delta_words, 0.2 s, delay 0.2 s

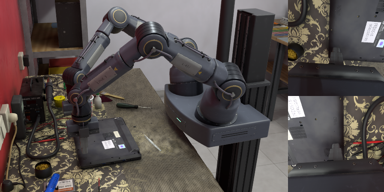R -264 699 1241, 1 100 0, -95 1 -31, 0. L -213 697 1071, 1 100 0, 96 -1 29, 0. Base. Camera 747, 0 41 91, 100 -1 0

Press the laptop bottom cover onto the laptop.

R left 37 down 27 near 22 tipaway 0 open 1 L left 38 down 28 near 12 tipaway 0 B500500500
